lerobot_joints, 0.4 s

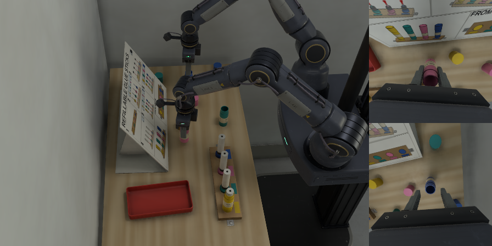R joints 7 38 -11 91 -17 48 5, 498 -331 116, 0 0 -100, -15 -99 0, 52. L joints -34 67 -17 71 -3 52 15, 538 -31 78, 0 0 -100, -23 -97 0, 33. Torso joints 557. Base. Camera 636 1059 1430, -6 -64 -77, -100 7 1
{"right_j1.pos": 6.9, "right_j2.pos": 37.6, "right_j3.pos": -10.5, "right_j4.pos": 91.2, "right_j5.pos": -17.4, "right_j6.pos": 47.7, "right_j7.pos": 4.9, "right_grip.pos": 48, "left_j1.pos": -33.9, "left_j2.pos": 66.5, "left_j3.pos": -16.9, "left_j4.pos": 71.1, "left_j5.pos": -3.4, "left_j6.pos": 52.2, "left_j7.pos": 14.9, "left_grip.pos": 30, "t1.pos": 556.8, "forward.pos": 0.0, "left.pos": 0.0, "turn_left.pos": 0.0}

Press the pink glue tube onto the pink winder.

{"right_j1.pos": 6.9, "right_j2.pos": 37.6, "right_j3.pos": -10.5, "right_j4.pos": 91.2, "right_j5.pos": -17.4, "right_j6.pos": 47.7, "right_j7.pos": 4.9, "right_grip.pos": 48, "left_j1.pos": -36.2, "left_j2.pos": 52.1, "left_j3.pos": -18.6, "left_j4.pos": 85.0, "left_j5.pos": -4.9, "left_j6.pos": 52.6, "left_j7.pos": 14.4, "left_grip.pos": 21, "t1.pos": 556.8, "forward.pos": 0.0, "left.pos": -0.1, "turn_left.pos": 0.0}
